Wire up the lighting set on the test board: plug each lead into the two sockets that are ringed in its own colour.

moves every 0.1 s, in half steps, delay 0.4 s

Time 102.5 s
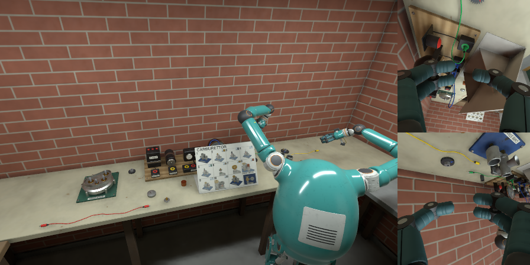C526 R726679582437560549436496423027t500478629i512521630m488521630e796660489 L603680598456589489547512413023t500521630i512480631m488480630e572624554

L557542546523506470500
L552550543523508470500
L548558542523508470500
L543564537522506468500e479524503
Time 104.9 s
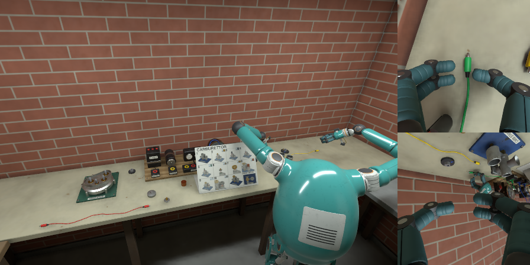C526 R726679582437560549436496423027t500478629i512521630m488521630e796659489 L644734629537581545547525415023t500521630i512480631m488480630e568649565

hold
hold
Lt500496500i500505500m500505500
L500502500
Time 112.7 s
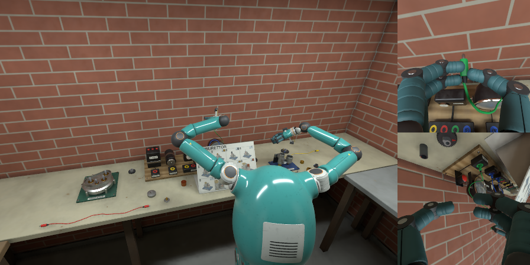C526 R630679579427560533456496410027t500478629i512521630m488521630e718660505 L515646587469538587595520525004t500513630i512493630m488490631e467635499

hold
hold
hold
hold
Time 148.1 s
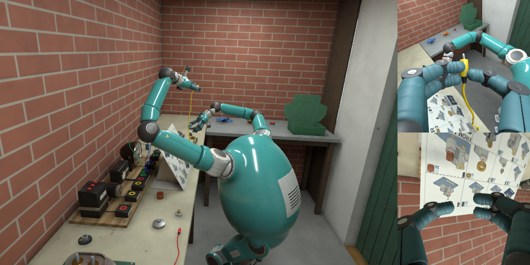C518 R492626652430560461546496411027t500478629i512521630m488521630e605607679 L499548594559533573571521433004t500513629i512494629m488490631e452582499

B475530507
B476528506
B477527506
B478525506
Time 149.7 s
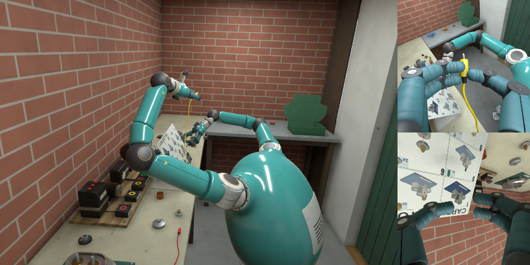C518 R487626593433560456552496415027t500478629i512521630m488521630e598607629 L498548536554533577575521438004t500513629i512494629m488490631e458582439

hold
hold
hold
hold
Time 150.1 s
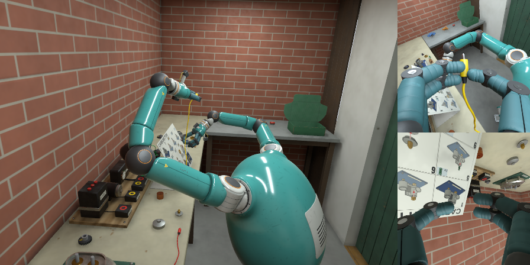C518 R487626588433560456552496415027t500478629i512521630m488521630e598607624 L498548531554533577576521438004t500513629i512494629m488490631e458582433

hold
hold
hold
hold
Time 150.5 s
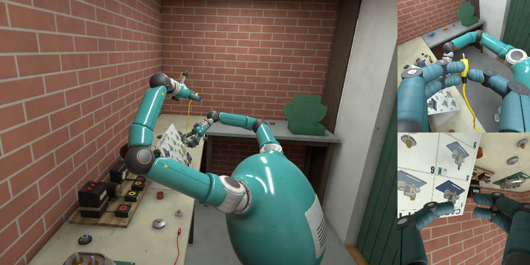C518 R487626588433560456552496415027t500478629i512521630m488521630e598607624 L498548531554533577576521438004t500513629i512494629m488490631e458582433

hold
hold
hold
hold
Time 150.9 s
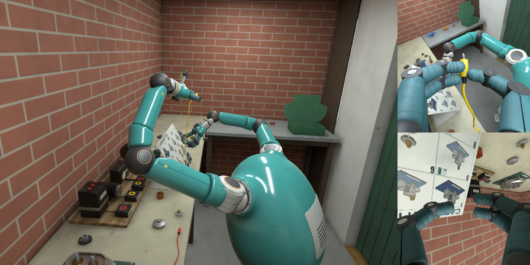C518 R487626588433560456552496415027t500478629i512521630m488521630e598607624 L498548531554533577576521438004t500513629i512494629m488490631e458582433

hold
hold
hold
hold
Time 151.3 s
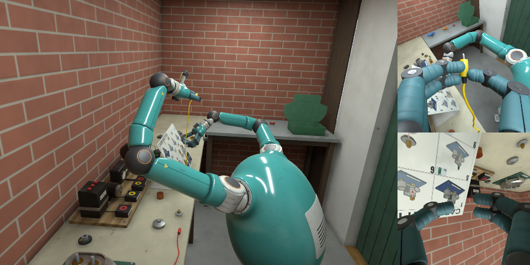C518 R487626588433560456552496415027t500478629i512521630m488521630e598607624 L498548531554533577576521438004t500513629i512494629m488490631e458582433

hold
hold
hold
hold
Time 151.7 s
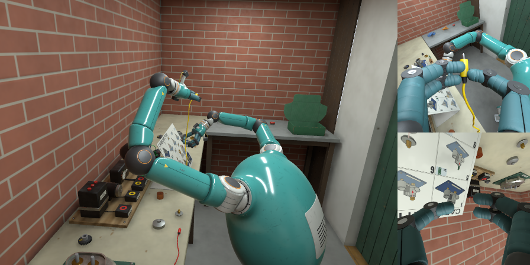C518 R487626588433560456552496415027t500478629i512521630m488521630e598607624 L498548531554533577576521438004t500513629i512494629m488490631e458582433

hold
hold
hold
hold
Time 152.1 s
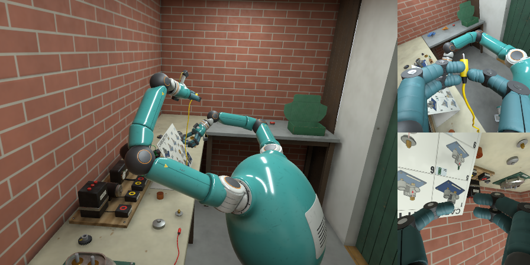C518 R487626588433560456552496415027t500478629i512521630m488521630e598607624 L498548531554533577576521438004t500513629i512494629m488490631e458582433

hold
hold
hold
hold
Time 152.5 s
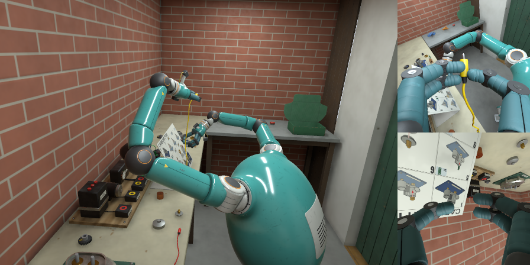C518 R487626588433560456552496415027t500478629i512521630m488521630e598607624 L498548531554533577576521438004t500513629i512494629m488490631e458582433

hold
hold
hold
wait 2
L484510498495504507500
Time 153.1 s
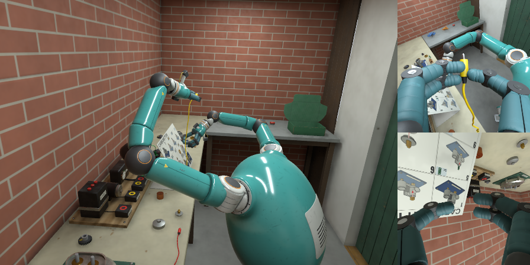C518 R487626588433560456552496415027t500478629i512521630m488521630e598607624 L498548531554533577576521438004t500513629i512494629m488490631e458582433

L463524496487508511500
L445536494480510518500
L439544492476512523500
L439548492476514525500
L441554492476514525500m500504497
L445558490477514527500i500501500m500505497
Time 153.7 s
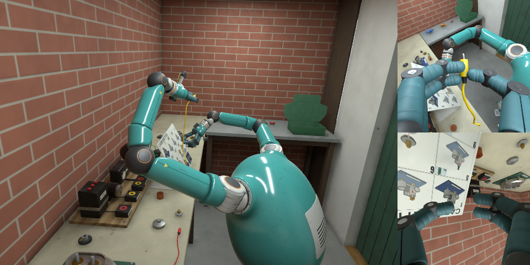C518 R487626588433560456552496415027t500478629i512521630m488521630e598607624 L494551531554539574573521435004t500513629i512494629m488490631e458582435

L449560489479514528500t500497499
L455566489479512528500i500501500e499498514
L459570490479512528500e499500510
L467572489479514528500e497506508
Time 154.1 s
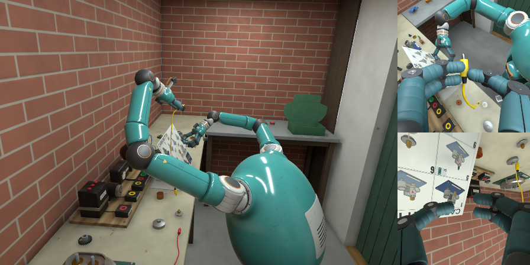C518 R487626588433560456552496415027t500478629i512521630m488521630e598607624 L481562529553560560562521425004t500513630i512494629m488490631e457581442

L473574491481514528500t500498499i500499501m500504498e495508507
L477576492483512530500e494510501
L481578494483512530500e495512494
L487580495483514530500
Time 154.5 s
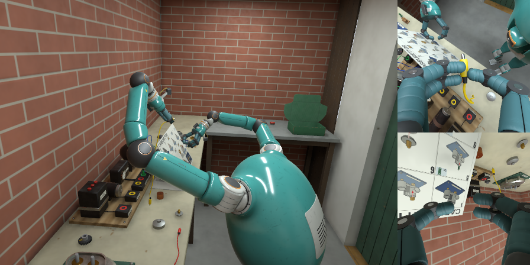C518 R487626588433560456552496415027t500478629i512521630m488521630e598607624 L470578526542580543548521415004t500513630i512495629m488490631e456582446

L494582499483514530500
L496582504485514530500
L497582508485512532500
L495580513485512532500m500503499e495510513
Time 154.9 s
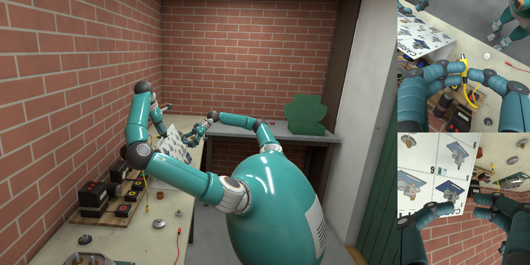C518 R487626588433560456552496415027t500478629i512521630m488521630e598607624 L465596524526592528535518408004t500513630i512494630m488490631e455585446

L494580517487514532500e496508521
L490578523489514531500
L485578528489514531500t500499499
L479572534489514533500
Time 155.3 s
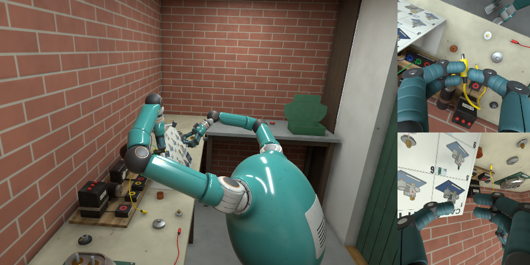C518 R487626588433560456552496415027t500478629i512521630m488521630e598607624 L463614524506599516521514403004t500513630i512494630m488490631e454588448

L474566539491514533500
L468562544493512533500
L463558546493512533500
L457550549493514533500t500498499
